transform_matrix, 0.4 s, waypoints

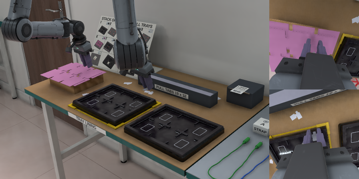R 292 -101 82, 30 -2 -95, -6 -100 1, 19. L 268 299 102, 21 0 -98, 0 -100 0, 24. Base. Camera -727 -1087 732, 62 66 -42, 70 -71 -7
right matrix: 0.953 -0.061 0.296 0.292 -0.056 -0.998 -0.023 -0.101 0.297 0.006 -0.955 0.082; gripper: 0.019
left matrix: 0.978 -0.001 0.207 0.268 0.000 -1.000 -0.005 0.299 0.207 0.005 -0.978 0.102; gripper: 0.024
base: 0.000 0.000 0.000

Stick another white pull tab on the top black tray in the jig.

right matrix: 0.961 -0.012 0.278 0.240 -0.012 -1.000 0.000 -0.088 0.278 -0.004 -0.961 0.052; gripper: 0.018
left matrix: 0.978 -0.001 0.208 0.268 0.000 -1.000 -0.005 0.299 0.208 0.005 -0.978 0.102
